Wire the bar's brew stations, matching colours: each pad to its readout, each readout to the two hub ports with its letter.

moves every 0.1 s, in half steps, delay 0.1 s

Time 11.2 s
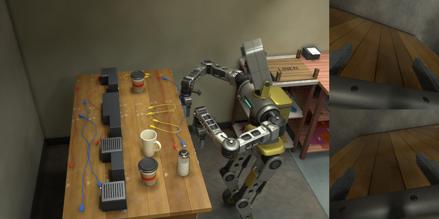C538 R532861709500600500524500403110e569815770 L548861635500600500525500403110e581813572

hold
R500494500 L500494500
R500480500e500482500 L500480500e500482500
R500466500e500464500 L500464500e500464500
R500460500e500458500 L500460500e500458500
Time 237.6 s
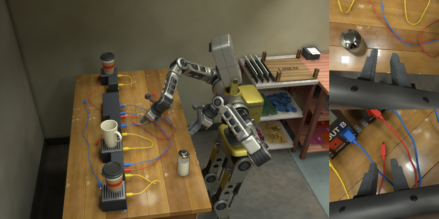C538 R467816628444577531547500588024e519763679 L529781566443582499498500600024e603779526

R498496496500516500500
hold
hold
hold
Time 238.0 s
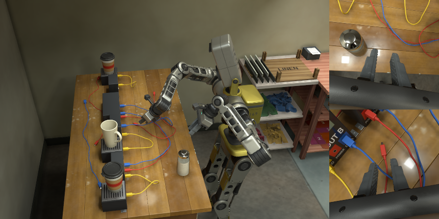C538 R467816628446577535554500584024e520764676 L529781566443582499498500600024e603779526

R490508505
R480518513
R468530520499500502500
R460538525
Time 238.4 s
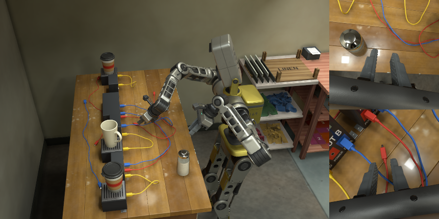C538 R463819630446577534554500584024e518766678 L529781566443582499498500600024e603779526

R464540522
R475532517
R486522507
R496512502
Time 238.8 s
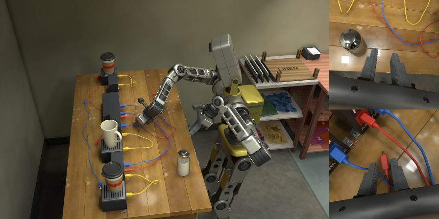C538 R457826634445577534554500584024e515770680 L529781566443582499498500600024e603779526

R500506500
hold
R500506500501498498476
hold
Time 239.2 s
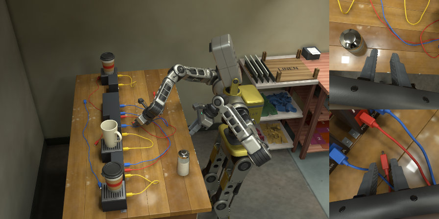C538 R457826633445576534553501585011e515770680 L529781566443582499498500600024e603779526

R501506503501500498500
hold
hold
hold
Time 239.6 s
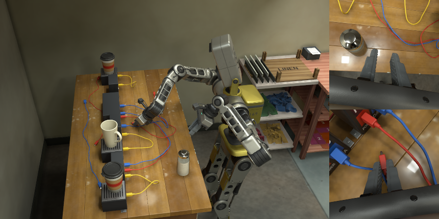C538 R456826633444576533553501585010e515770680 L529781566443582499498500600024e603779526

R501498503
R503488502
R514472497501496498500
R528462490502488501500
R552466481502478501500
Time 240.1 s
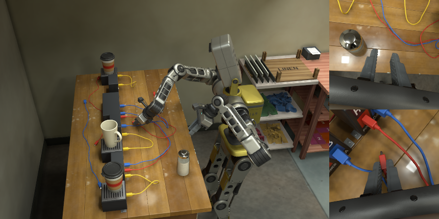C538 R458822633444576532551500586010e516766681 L529781566443582499498500600024e603779526

R573480475500470500500e515454521
R577502473500470500500
R570520476500474500500
R547530483500480500500
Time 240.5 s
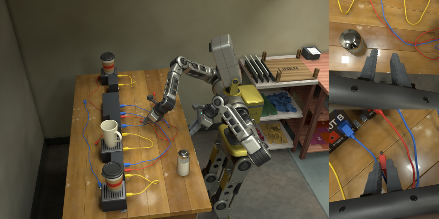C538 R474820628438576520531500595010e519759685 L529781566443582499498500600024e603779526

R523532491501490498500
R508526498501496498500
R503514499
R500506500
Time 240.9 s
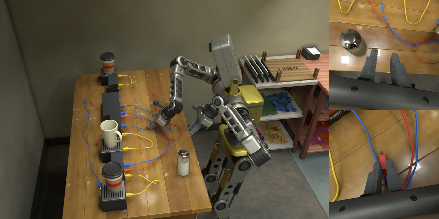C538 R478826626437576516524500597010e518760685 L529781566443582499498500600024e603779526

hold
hold
R500500500500500500514
hold
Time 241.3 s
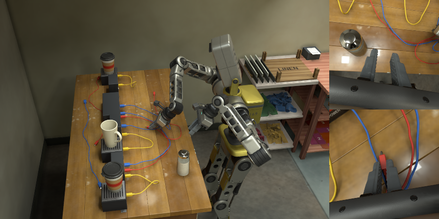C538 R478826626437576516524500597024e518760685 L529781566443582499498500600024e603779526

hold
hold
hold
R494502501
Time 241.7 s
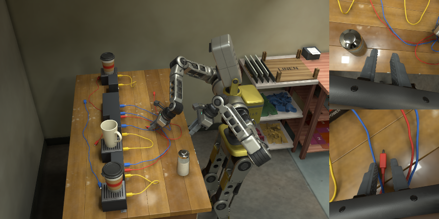C538 R478826626437576516524500597024e518760685 L529781566443582499498500600024e603779526

R490504501
R489506502
R488508504
hold
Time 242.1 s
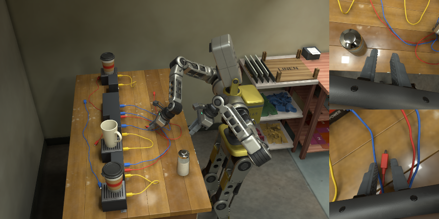C538 R477826626436576516524500597024e518761685 L529781566443582499498500600024e603779526

hold
R496506502500500500476
hold
R496508502501502498500
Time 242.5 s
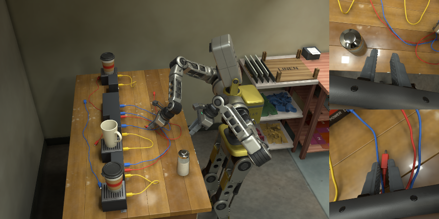C538 R476826626436575515524501597010e518761686 L529781566443582499498500600024e603779526

hold
hold
R498508503
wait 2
R498500499500500500500
hold
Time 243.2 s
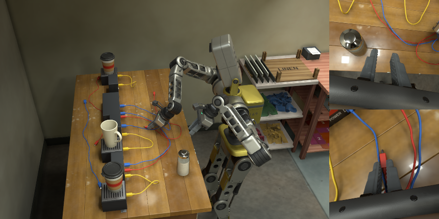C538 R476826626436575515524501597010e518761685 L529781566443582499498500600024e603779526

hold
hold
hold
R499502502500500500514
hold
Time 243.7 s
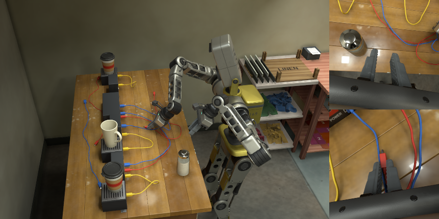C538 R476826626436575515524501597024e518761685 L529781566443582499498500600024e603779526

R500502500
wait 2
R493504503501500498500
R487508506
R483508508
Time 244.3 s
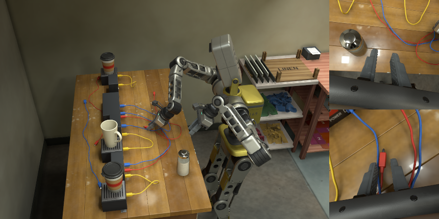C538 R476826626436576515524500597024e517761686 L529781566443582499498500600024e603779526

R483506508
hold
hold
R494506501501500498476
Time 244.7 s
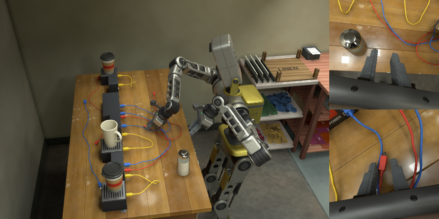C538 R474826627436576515524501597024e517762686 L529781566443582499498500600024e603779526

hold
R495506504502502501500
hold
hold
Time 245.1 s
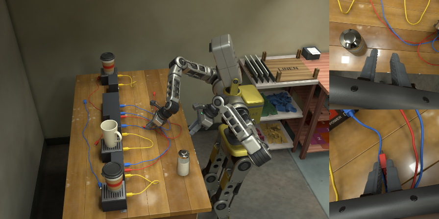C538 R473826627436576515524501597010e517762686 L529781566443582499498500600024e603779526

R498506503501500498500
hold
hold
R498498503
R494490501
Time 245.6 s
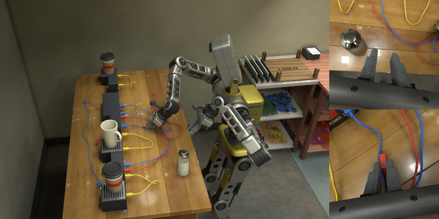C538 R473826627436576515524501597010e517762686 L529781566443582499498500600024e603779526

R486474496500492500500
R479460484500482500500
R462458471500470500500
R446466463502462501500
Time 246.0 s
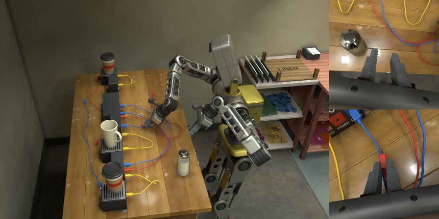C538 R470820625436576510515500599010e517760688 L529781566443582499498500600024e603779526

R438482460502460501500
R441498462499464502500
R451512473499476502500
R463520483500488500500
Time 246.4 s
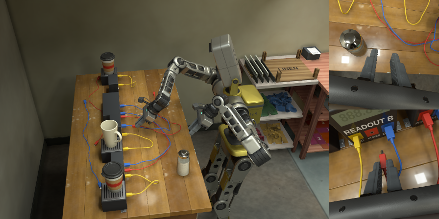C538 R457817617435576492488499599010e514766688 L529781566443582499498500600024e603779526

R477518492500494500500
R488512497
hold
hold
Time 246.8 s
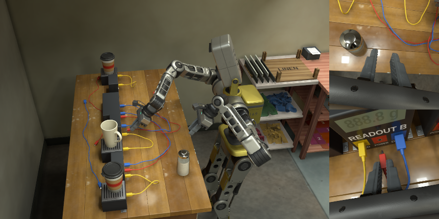C538 R452820615436576490484499599010e513769687 L529781566443582499498500600024e603779526

hold
R494498498500502500500
R485496497497502501500
R483496496
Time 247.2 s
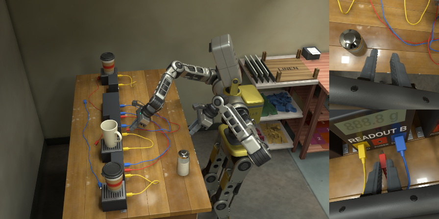C538 R451820615435576490485500599010e513769687 L529781566443582499498500600024e603779526

R484496499
R489498498
R494500498
R494500498
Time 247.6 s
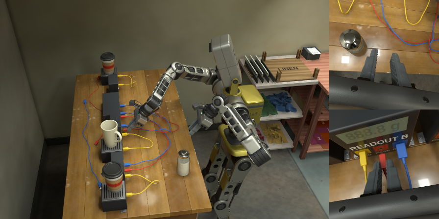C538 R448820614435576490485501599010e513770686 L529781566443582499498500600024e603779526

R491500499
R485500497501500503500
R478500498
R482500498
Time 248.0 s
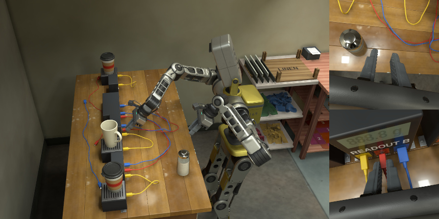C538 R446819614435575490485500599010e513772684 L530781566442582499498500600024e603779526

hold
hold
hold
R498502499500500500500
hold
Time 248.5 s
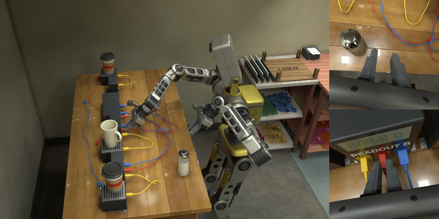C538 R446819614435575490485500599010e513772684 L529781566443582499498500600024e603779526

hold
hold
R500500500
hold
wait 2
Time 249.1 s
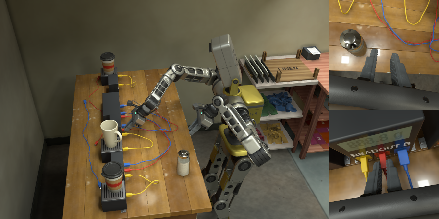C538 R446819614435575490485500599010e513772684 L529781566443582499498500600024e603779526

R500500500500500500510
hold
hold
hold
L500500500500500500503
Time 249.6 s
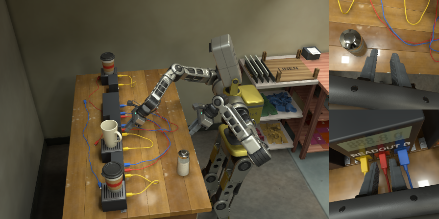C538 R446819614435575490485500599020e513772684 L529781566443582499498500600024e603779526

R500494500 L493498493500498500500
R502486501499500502500 L478494483501496503509
R516474508499506502500 L454490468500490507500
R536464521500512500500 L428486449499484513518
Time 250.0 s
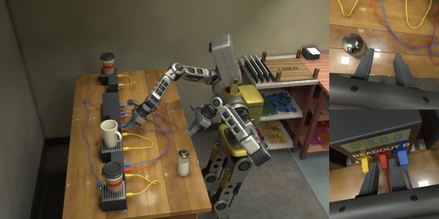C538 R447816615434575491486500599020e513770685 L524780562441580497494500600036e601778527

R556464546501526498500 L411486436497480515500
R572474573500542496503 L401486429497478515516
R578484597499554494500 L395486426496476517500e466478509
R577492613499560494505 L395486423495476518515e465476511
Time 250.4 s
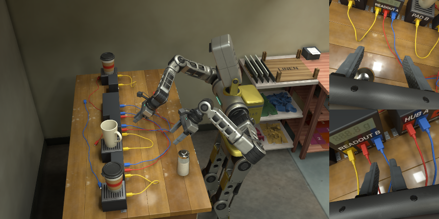C538 R464810632437577512520501598025e516759693 L500776545433572484476500597083e594774528

R572498622499562494500 L397488424495476518500e456478512
R565502625499562494500 L397490424494476517515e449476517
R560504629499562494500 L395490423492476516500
R554506630499562494504e513482565 L395490423492476516509
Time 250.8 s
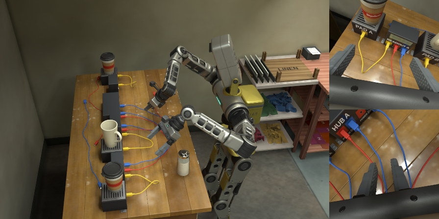C538 R476810656448578534557501582025e519753706 L480774530429564470461500592100e583769532

R547510630499562494500e512488570 L397494424491476518500
R542512631499562494500e511498576 L397494424491476518500
R529516625496560495500e510506577 L402496427492478516500
R511520616495558497500 L408498432490480515500
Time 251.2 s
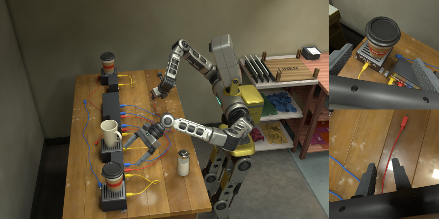C538 R485813687474581552590501544029e522752723 L455773512429553453444500583109e565766540

R498518592498548496500 L427500446492482512500
R491516558499532497500 L452502464495488508500
R493510529500516500500 L475500479497494505500
R498502511500506500500 L491498492
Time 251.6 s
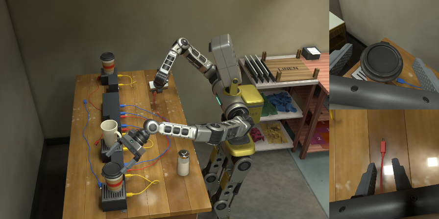C538 R484816699486582555597500524029e522755732 L446774505431548446438500579109e552768549

hold
hold
hold
hold
hold
